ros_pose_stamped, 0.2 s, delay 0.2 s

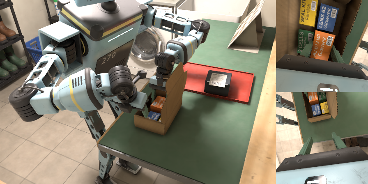R 452 -262 1036, -10 41 -91, 97 22 0, 65. L 371 0 870, 4 -25 -97, -98 -20 1, 57. Base. Camera 942 -813 1662, -53 61 -59, 78 63 -5
right_pose: {position: {x: 0.4516, y: -0.2621, z: 1.0363}, orientation: {x: -0.609, y: -0.764, z: -0.132, w: 0.169}}
right_gripper: {position: 0.0648}
left_pose: {position: {x: 0.3712, y: -0.0003, z: 0.8704}, orientation: {x: 0.769, y: -0.626, z: 0.098, w: 0.086}}
left_gripper: {position: 0.0574}
base: {forward: 0.0000, left: 0.0000, turn_left: 0.000}

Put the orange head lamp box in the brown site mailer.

right_pose: {position: {x: 0.4515, y: -0.2621, z: 1.0363}, orientation: {x: -0.609, y: -0.764, z: -0.132, w: 0.169}}
left_pose: {position: {x: 0.3713, y: -0.0003, z: 0.8704}, orientation: {x: 0.769, y: -0.626, z: 0.098, w: 0.086}}
left_gripper: {position: 0.0724}
base: {forward: 0.0000, left: 0.0001, turn_left: 0.000}
